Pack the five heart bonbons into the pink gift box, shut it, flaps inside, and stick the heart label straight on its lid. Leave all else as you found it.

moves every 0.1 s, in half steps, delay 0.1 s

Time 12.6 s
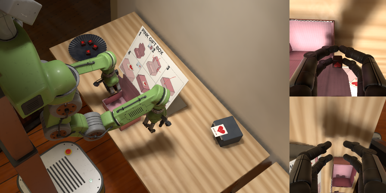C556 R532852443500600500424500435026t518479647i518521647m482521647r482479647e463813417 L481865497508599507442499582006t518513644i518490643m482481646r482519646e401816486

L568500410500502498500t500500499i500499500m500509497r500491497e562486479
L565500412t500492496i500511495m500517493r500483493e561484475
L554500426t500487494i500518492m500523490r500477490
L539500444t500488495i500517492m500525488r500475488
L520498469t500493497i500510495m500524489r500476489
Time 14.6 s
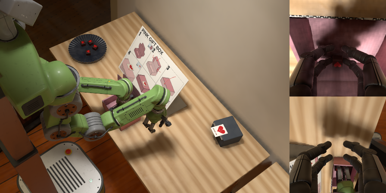C556 R532852443500600500424500435026t518479647i518521647m482521647r482479647e463813417 L498883477509599507442500581011t518514644i518487644m482481646r482519646e416816481

Lt500486494i500520490m500530486r500470486
Lt500492496i500511494m500527487r500473487
Lt500499500i500501500m500518493r500482493
Lt500502501i500497502m500514495r500486495
Lt500507502i500492503m500509497r500492497
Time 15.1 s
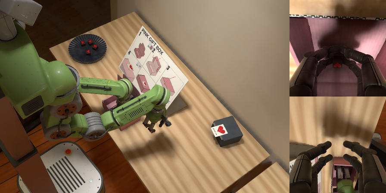C556 R532852443500600500424500435026t518479647i518521647m482521647r482479647e463813417 L498884477509599507442500581000t518508642i518496640m482482645r482518645e416816481

Lt500512503i500485505m500501500r500501500
Lt500514503i500482505m500496501r500505501
Lm500495501
Lt500505501i500493502m500495501r500504501
L498492500t500501501m500497501r500502501
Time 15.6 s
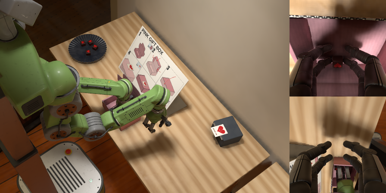C556 R532852443500600500424500435026t518479647i518521647m482521647r482479647e463813417 L498884477509599507442500581029t518523646i518479646m482478646r482522646e416816481

L498472500m500499500
L496446503r500499500
L493418507m500501500
L477414523
L449438557500502502500
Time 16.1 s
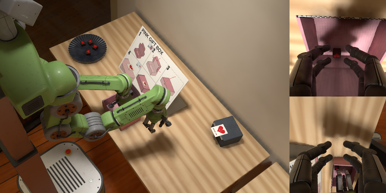C556 R532852443500600500424500435026t518479647i518521647m482521647r482479647e463813417 L497872478510599507442500582031t518523647i518477647m482477647r482523647e414814481

L424470591500504502500
L412488607498506502500
L411494613501506504500
L415498615501508504500
L419500614501510504500
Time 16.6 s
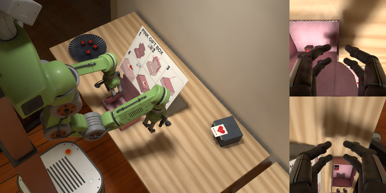C556 R532852443500600500424500435026t518479647i518521647m482521647r482479647e463813417 L478865502509599505446501584031t518523647i518477647m482477647r482523647e399816487

L423502618501512504500
L428504619501512504500
L428504623501512504500
L430504623501514506500
L430504623501516506500
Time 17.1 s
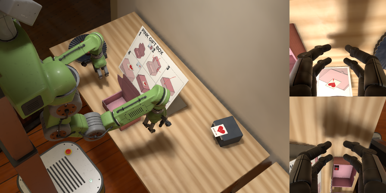C556 R532852443500600500424500435026t518479647i518521647m482521647r482479647e463813417 L458866536507600503456501590031t518523647i518477647m482477647r482523647e391818492

L430506623501520506500
L430504621501522506500
L432504618499524506500
L433504616499524506500
L438504605501520506500
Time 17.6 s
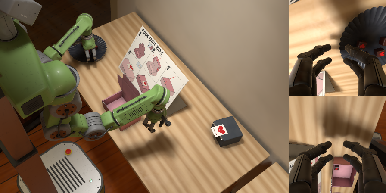C556 R532852443500600500424500435026t518479647i518521647m482521647r482479647e463813417 L442867564503600500473501596031t518523647i518477647m482477647r482523647e393817502

L451504583503514506500
L465502557503510504500
L480500529
hold
L498498498
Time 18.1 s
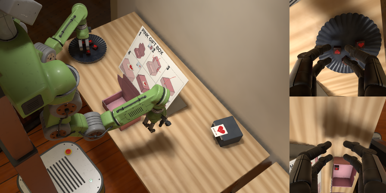C556 R532852443500600500424500435026t518479647i518521647m482521647r482479647e463813417 L433868580500600500482501598031t518523647i518477647m482477647r482523647e395815513

hold
L500506498t500503500i500497500m500496500r500504500
L500526498t500505500i500495500m500495500r500505500
L500544498t500504500
L500552498
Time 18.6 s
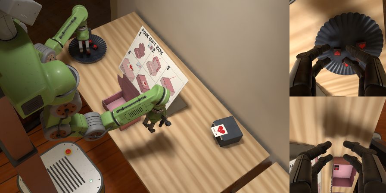C556 R532852443500600500424500435026t518479647i518521647m482521647r482479647e463813417 L433872579500600500482500598037t518527647i518474647m482474647r482526647e395816513

L500550498
L500540498
L500526498
L498512498
hold
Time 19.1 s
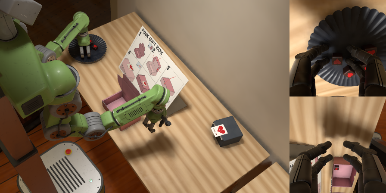C556 R532852443500600500424500435026t518479647i518521647m482521647r482479647e463813417 L434882580500600500482500598040t518528647i518472647m482472647r482528647e395818513

hold
hold
Lt500496500i500505500m500505500r500496500
Lt500490500i500510500m500510500r500490500
Lt500495499i500508498m500508498r500492498
Lt500499500i500502500m500501500r500499500
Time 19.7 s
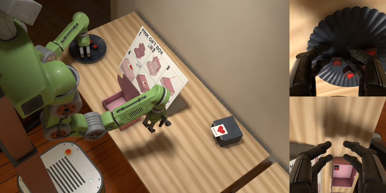C556 R532852443500600500424500435026t518479647i518521647m482521647r482479647e463813417 L434882580500600500482500598028t518522647i518477647m482478647r482522647e395818512

Lt500497500i500504500m500504500r500497500
Lt500491497i500512496m500513496r500487496
Lt500478491i500530486m500530486r500470486
Lt500472485i500539476m500541475r500459475
Lt500482490i500526484m500537479r500463479
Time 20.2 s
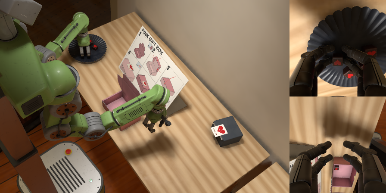C556 R532852443500600500424500435026t518479647i518521647m482521647r482479647e463813417 L434882580500600500482500598005t518512643i518491642m482482646r482519646e395818512

Lt500491496i500512494m500530485r500470486
Lt500498499i500502499m500521491r500480492
L500496498t500505502i500493504m500511497r500489497
L500490498t500511504i500485506m500502500r500498500
L500476498t500510503i500486505
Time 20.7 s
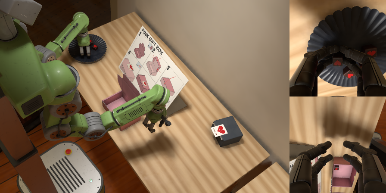C556 R532852443500600500424500435026t518479647i518521647m482521647r482479647e463813417 L434882579500600500482500598000t518510643i518494641m482482646r482518646e395818512

L503456494t500503500i500495501m500508497r500492497
L513436474500496500500t500492496i500510495m500517493r500483493
L525430448500492498500t500484493i500523489m500527487r500472487
L545448415501484496500t500479490i500529483m500537479r500463480
L557472389501478496500t500486493i500520489m500535481r500465481
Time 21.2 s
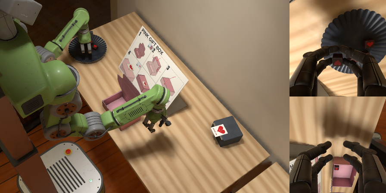C556 R532852443500600500424500435026t518479647i518521647m482521647r482479647e463813417 L439868570502600502476499597000t518508641i518497639m482482645r482517645e394816506

L564488376501474494500t500492497i500511495m500529486r500471486
L566492376501472494500t500499500i500502500m500520492r500480492
L564494376499476494500t500506502i500492503m500511496r500490496
L566496376499480494500t500512504i500485506m500502500r500499500
L566496378499484494500t500510503i500487505m500503499r500497499
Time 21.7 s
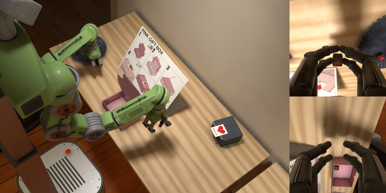C556 R532852443500600500424500435026t518479647i518521647m482521647r482479647e463813417 L456866538506600505456498590006t518513643i518491642m482482646r482519646e390816492

L566496378499484496500t500499500i500500499m500512496r500487496e505500481
L566496380499486496500t500487494i500517491m500524489r500476489e516498486
L569498386499488496500t500477489i500530483m500536481r500464481e527496488
L572498393497490494500i500524486m500536480r500465480e539492491
L573500401497492496500t500490495i500514493m500532483r500468483e549492491
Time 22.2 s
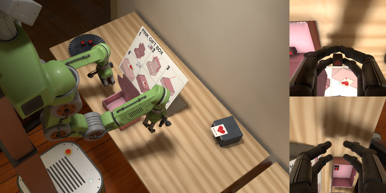C556 R532852443500600500424500435026t518479647i518521647m482521647r482479647e463813417 L474865509508599507446498584000t518508641i518498639m482483645r482517645e395815488

L576500407497492496500t500497498i500504498m500524489r500477489
L571502416t500504501i500495503m500514495r500486495
L559502431500496498500t500511504i500486506m500504499r500496499
L542500450t500511504i500484506m500502500r500498500
L521500475t500503501i500495502m500509497r500491497
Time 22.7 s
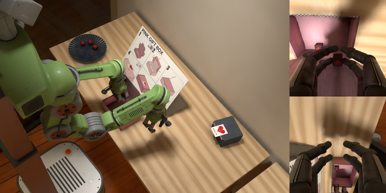C556 R532852443500600500424500435026t518479647i518521647m482521647r482479647e463813417 L490866489508599508442499581014t518517645i518487644m482481646r482519646e408812484

L505498491t500489496i500513494m500522491r500478491
Lt500478490i500529484m500535481r500465482
Lt500478488i500530481m500539476r500461477
Lt500488493i500518489m500536479r500464480
Lt500495497i500508496m500527487r500473487
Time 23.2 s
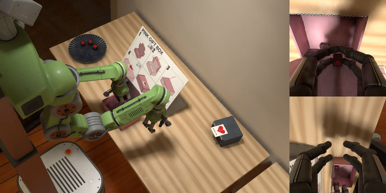C556 R532852443500600500424500435026t518479647i518521647m482521647r482479647e463813417 L491865488509599507442499581000t518507641i518497639m482483645r482517645e409812484

L498500502t500502501i500499501m500518493r500482493
Lt500508503i500490505m500508497r500492497
Lt500512504i500484506m500502499r500498499
Lt500509503i500487505m500503499r500497499
Lt500497499i500504499m500515495r500485495
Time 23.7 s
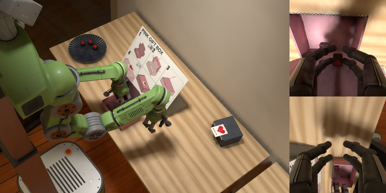C556 R532852443500600500424500435026t518479647i518521647m482521647r482479647e463813417 L491866489509599507442499581014t518517644i518487644m482481646r482519646e409812484

Lt500483493i500523489m500529487r500471487
Lt500473486i500536477m500541475r500459475
Lt500480489i500527482m500540476r500460476
L496508499t500490495i500513492m500532483r500467483
L493526495t500497498i500504498m500523489r500476489
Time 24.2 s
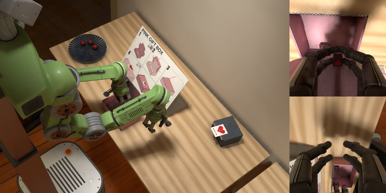C556 R532852443500600500424500435026t518479647i518521647m482521647r482479647e463813417 L491866489509599507442500581000t518508641i518498639m482484645r482517645e409812484

L491544495t500504502i500495503m500514495r500486495
L494554497t500511504i500486506m500504499r500496499
L496556499500500498500t500512504i500484506m500502500r500498500
L498550498t500505502i500492503m500506498r500493498
L498540500t500492496i500510495m500518492r500481492
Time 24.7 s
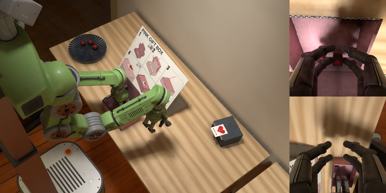C556 R532852443500600500424500435026t518479647i518521647m482521647r482479647e463813417 L491880488509599507442500581020t518519645i518484645m482481646r482519646e408816484

L498528500t500480491i500527486m500532484r500468484
L498518500t500475487i500533479m500540476r500460476
Lt500484492i500522487m500538478r500462478
L496502501t500492496i500511494m500530484r500469484
Lt500499500i500502500m500521491r500478491
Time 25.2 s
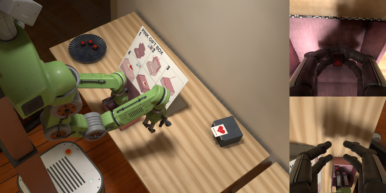C556 R532852443500600500424500435026t518479647i518521647m482521647r482479647e463813417 L491884488509599507442500581000t518507641i518497639m482484645r482517645e408817484

Lt500506502i500493503m500512496r500488496
Lt500510503i500488505m500506498r500494498
Lt500510503i500487505m500504499r500496499
Lt500509503i500486505m500499500r500501500
Lt500508502i500488503m500496500r500504500
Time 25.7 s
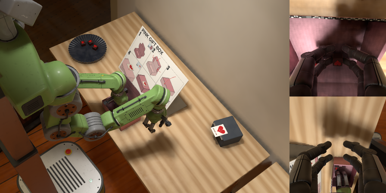C556 R532852443500600500424500435026t518479647i518521647m482521647r482479647e463813417 L491884488509599507442500581016t518518644i518486644m482482646r482519646e407817484

L498496500t500506502m500495501r500504501
L498480500
L498458500
L494430503t500499500
L489412510t500499500i500500501
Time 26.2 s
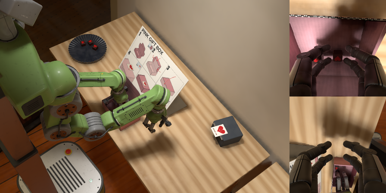C556 R532852443500600500424500435026t518479647i518521647m482521647r482479647e463813417 L491878488510599507442500581033t518525647i518476646m482477647r482523647e407816484

L463428539498502502500i500501500
L433458572t500499500
L414482595499504504500
L413490603499504504500e443512514
L418496608499504504500e455510512
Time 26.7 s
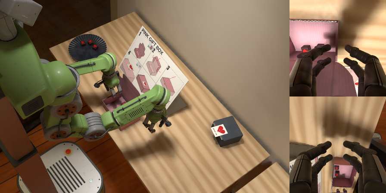C556 R532852443500600500424500435026t518479647i518521647m482521647r482479647e463813417 L477865503509599505444501583030t518523646i518477646m482477647r482523647e398814487

L422498610499504506500e469506512
L429500613499504506500e484502514
Re500498500 L433504616499506506500e495506519
L435504616499506506500
L433504618499506506500
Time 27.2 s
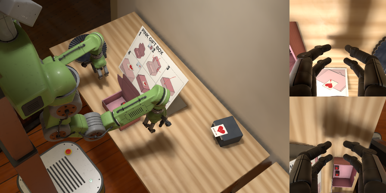C556 R532852443500600500424500435026t518479647i518521647m482521647r482479647e463813417 L459865532505600502448501585030t518523646i518477646m482477647r482523647e390816490

L433504618499506506500
L435504618499506506500
L433502618499506508500
L433502618499508508500
L435502616499510508500
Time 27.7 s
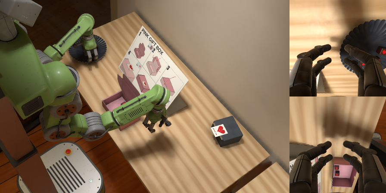C556 R532852443500600500424500435026t518479647i518521647m482521647r482479647e463813417 L441867565499600499453501588030t518523646i518477646m482477647r482523647e395815505

L437504616499510508500
L439502611497510508500
L442502605497508508500
L451500583501506506500
L464500561501504504500
